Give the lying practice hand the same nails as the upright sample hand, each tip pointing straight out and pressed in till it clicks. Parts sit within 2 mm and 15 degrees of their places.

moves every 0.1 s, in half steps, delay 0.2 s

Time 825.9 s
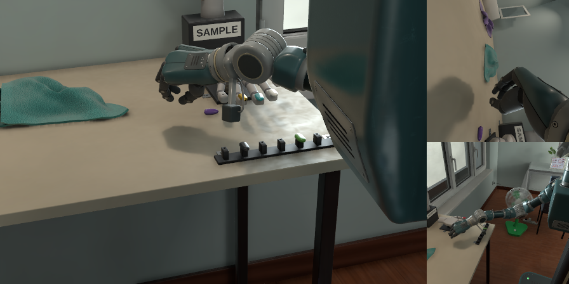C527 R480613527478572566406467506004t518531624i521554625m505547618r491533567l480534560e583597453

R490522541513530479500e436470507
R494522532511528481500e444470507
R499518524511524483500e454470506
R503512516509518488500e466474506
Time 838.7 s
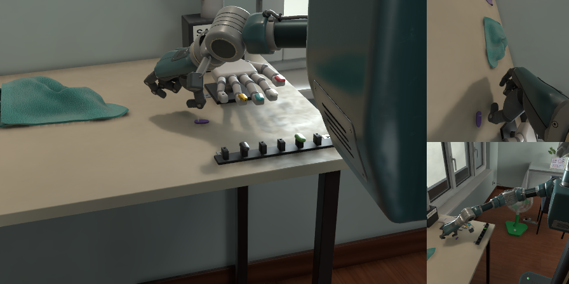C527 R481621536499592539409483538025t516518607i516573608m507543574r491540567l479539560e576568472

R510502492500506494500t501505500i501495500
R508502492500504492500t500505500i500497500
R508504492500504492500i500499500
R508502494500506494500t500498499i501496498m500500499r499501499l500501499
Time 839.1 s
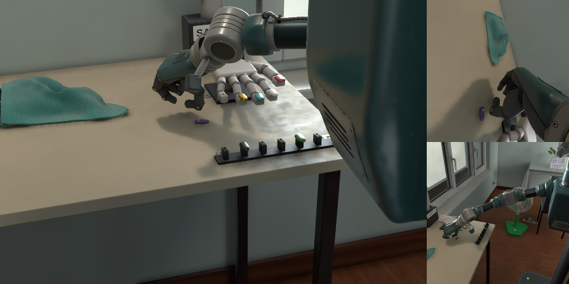C527 R483622535505592539410487542008t517529606i518561608m507543574r491540567l479539560e576568472

R510502494500506494500t500499500i500499500m499500500
R510504492500506494500t500501500
R510504492500506494500t500504499i500498499m500500499r500500499e498494502
R510504494500506494500t500501500i500501500m501500500r500500501
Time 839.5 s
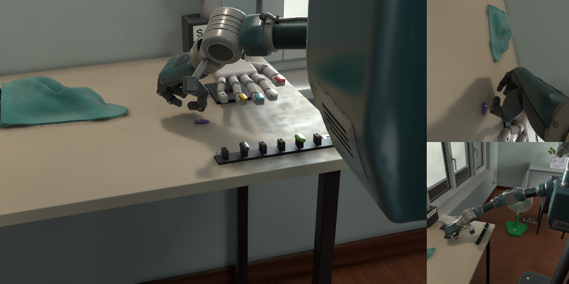C527 R485623534511592538411492545005t517530606i519558607m506543574r490540566l479539559e576568472

R510502494500506494500t500501500i500499500
R510502492500504494500t501504499i501496499m500500499r500500499l500500499
R510504492500504494500t500501500i500499500m499500500r501500500l500499500
R512506493500506494500t500501501i500502501r500500501
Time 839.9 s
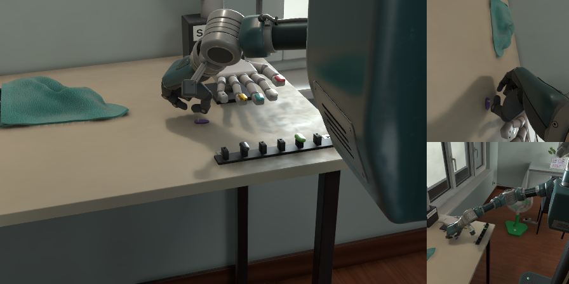C527 R488624533517591537413496549003t517533606i518559607m507543574r490540566l479540559e576567472

R510506494500506494500m500500501r500500501l500500501
R510506494500506494500
R508506494500504494500
R506504494
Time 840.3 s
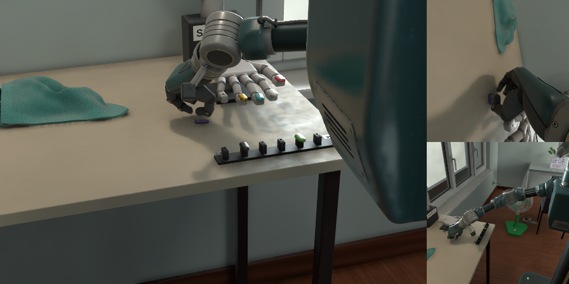C527 R490625532522591536415500553001t518535606i519558608m506543574r490540566l478539559e576567472

hold
hold
hold
hold
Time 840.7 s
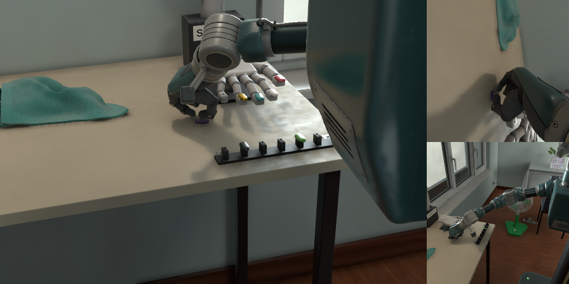C527 R491626531525590535416502554001t518535607i519559608m506543574r490540566l478539560e576568472

hold
R498500500
hold
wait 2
R502502498
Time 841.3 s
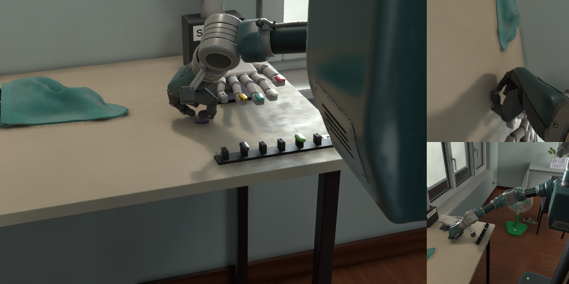C527 R491627531525590535416502554001t518535607i519559608m506543574r490540566l478539560e576568472

R502506498
R502508498
R502508498
R500506498
R500506498
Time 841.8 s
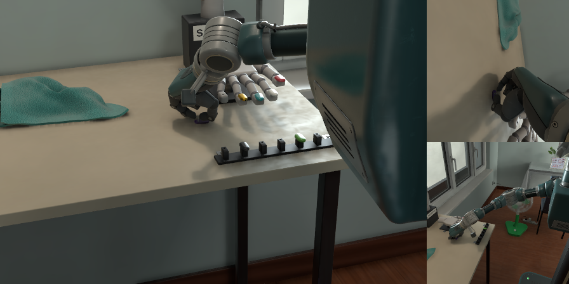C527 R492628531525590535416502554001t518535607i519559608m506543574r490540566l478539560e576568472

hold
hold
hold
R500498498504500506500
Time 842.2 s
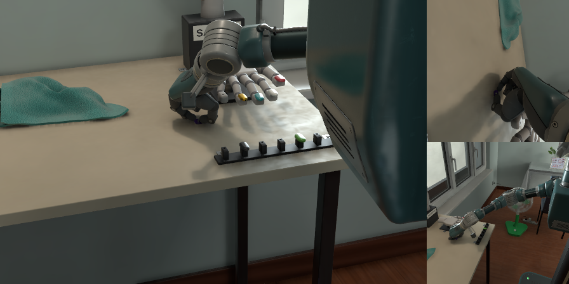C527 R492629531525590535416502554001t518535607i519559608m506543574r490540566l478539560e576569471

R500496496509500512500
R502496496506500510500
hold
hold
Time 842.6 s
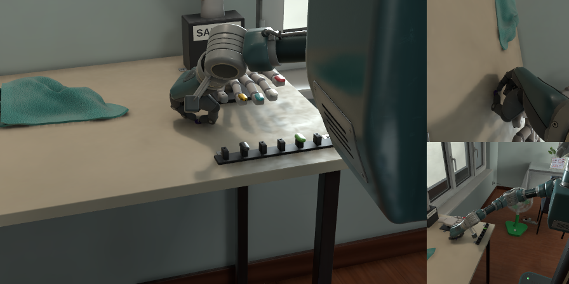C527 R492629531520590538416496554001t518535607i519559608m506543574r490540566l478539560e578570471

hold
R498500498t500505500i500495500
hold
Rt500505500i500495500
Rt500500499i500498498
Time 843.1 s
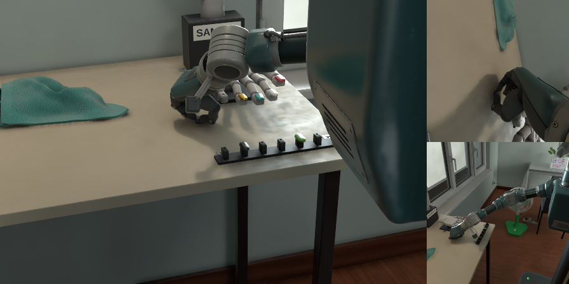C527 R492629531519590539416495554000t518536607i519558608m506543574r490540566l478539560e579570471

Rt501502497i501496496m500500498r500500498l501500498
Rt501503497i501494495m500500497r500500497
Ri501496497m500500497r500500497l501500497
Ri500498500m500500497r500500497
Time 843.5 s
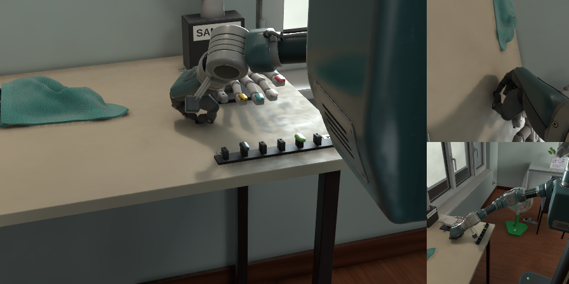C527 R492629531519590539416495554000t517538606i519556608m506543574r490540566l479539559e579570471

Rm500500497r500500497l501500498
Rm500500497r500500497l500500498
Rt500503499i500497499m500500497r500500497l500500498
R500498498m500500497r500500497l500500498
